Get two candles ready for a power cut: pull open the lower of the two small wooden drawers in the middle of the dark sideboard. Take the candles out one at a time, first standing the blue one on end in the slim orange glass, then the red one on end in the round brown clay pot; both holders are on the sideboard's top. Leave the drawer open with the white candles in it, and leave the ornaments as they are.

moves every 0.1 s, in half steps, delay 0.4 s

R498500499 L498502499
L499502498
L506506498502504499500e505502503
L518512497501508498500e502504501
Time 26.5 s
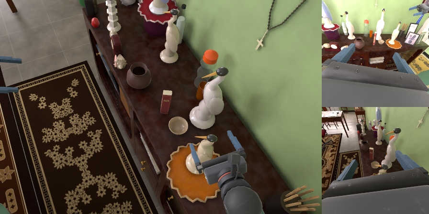C562 R549678319482537591593476528110e596738179 L386692382596525515513507401110e275790362

L532518494501514496500e504508501
L544526493502520493500e509510501
L554532492503524491500e508514500
L562540491503526489500e508516500
L570544491501526483500e510518499
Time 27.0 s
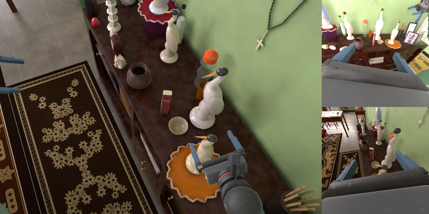C562 R549678319482537591593476528110e596738179 L388694382596524512510508401110e275790362

L575552492498526480500e511524497
L580560494495524476500e511526497
L581566498494520473500e511528495
L581576505491514469500e512530492
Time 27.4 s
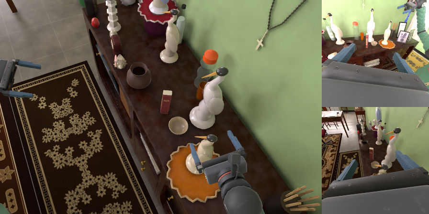C562 R549678319482537591593476528110e596738179 L401700380598518495494510401110e276793361

L581586513485506471500e512532490
L583602519481498472500e511532488
L578618524480490477500e509532487
L575638527478480484500e508532485
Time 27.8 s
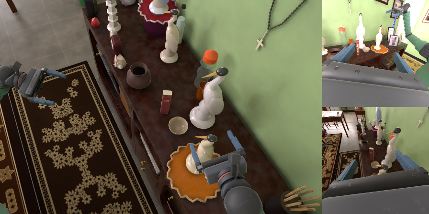C562 R549678319482537591593476528110e596738179 L419713379597500478478510403110e278798360

L573660528479474492500e508532485
L568680523480470502500e508530485
L559700515479466513500e505530482
L547712502479466521500e503526482
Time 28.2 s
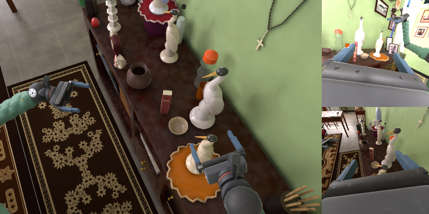C562 R549678319482537591593476528110e596738179 L438735383595477479479502402110e280805357

L534728490482468531500e502522485
L521732473484472538500e500518487
L506728456488478543500e501514489
L492710446490484543500e501510491
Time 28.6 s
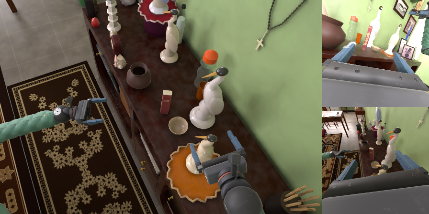C562 R549678319482537591593476528110e596738179 L453773389597476504501486401110e281814353

L483702436491488547500e502508493
L475676432493494544500e503506495
L471650432493498540500e501504498
L470628436496500535500e502504499
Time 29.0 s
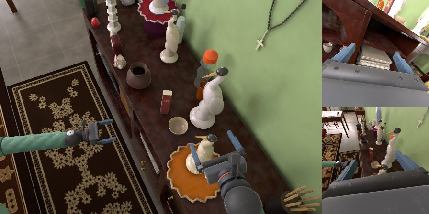C562 R549678319482537591593476528110e596738179 L458822383596503526526478406110e281820347

L474598447496502528500e504502501
L477570459496502520500e503500503
L484542474498502513500e504498505
L492520486e504496505
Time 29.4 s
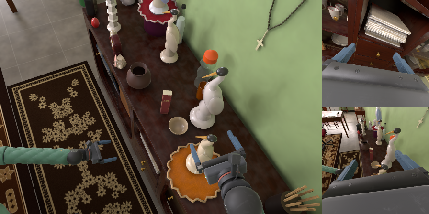C562 R549678319482537591593476528110e596738179 L453862369589535531538484409110e281824343

Le504496507
hold
hold
hold
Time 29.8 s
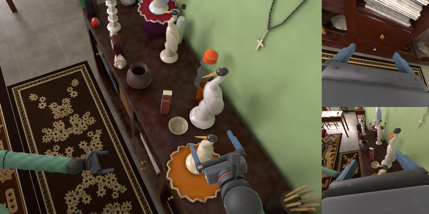C562 R549678319482537591593476528110e596738179 L448879360582549529539488409110e281825342

L502506499
L508516498501498502493
L515530495
L525546494501498504485
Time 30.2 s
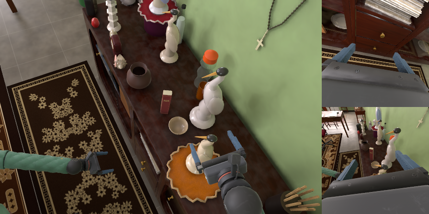C562 R549678319482537591593476528110e596738180 L448879359582550529539488409110e281825342

L536564493502498506500
L543578491504498507491
L548586492504496507500
L552590492502496508492
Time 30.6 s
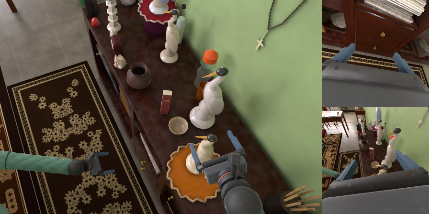C562 R549678319482537591593476528110e596738180 L450882359581551529540489409110e283828342

L557592495503496510500
L556590498503496510491
L558588499502498508500
L562586504502498508493
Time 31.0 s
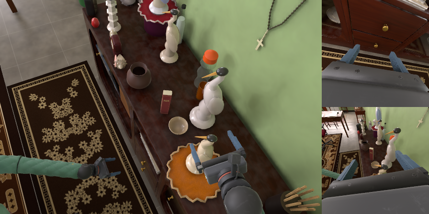C562 R549678319482537591593476528110e596738180 L459898357578554532542493410086e295838339

L562580512502498506500
L563576516501498504495
L560566519
L556556520501500502494
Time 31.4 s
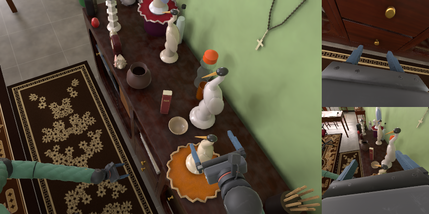C562 R549678319482537591593476528110e596738180 L472919357574558534544497410069e312849336

L546546521
L539536519500500500495
L529526514
L520518511
